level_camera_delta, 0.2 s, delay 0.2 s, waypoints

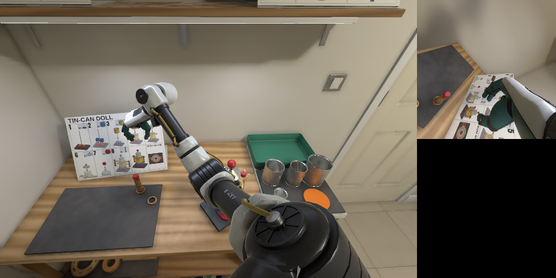R -269 461 563, -12 98 17, -99 -10 -13, 37, tips 15 21 125, 24 72 125, 6 73 125, -10 40 66, -21 40 59. Base. Head -51 39. Camera 1510, 1 64 77, 100 -1 0

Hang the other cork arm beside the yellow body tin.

R501499499500500500501t500500500i500500500m500499500r500500500l501500499 B502481541
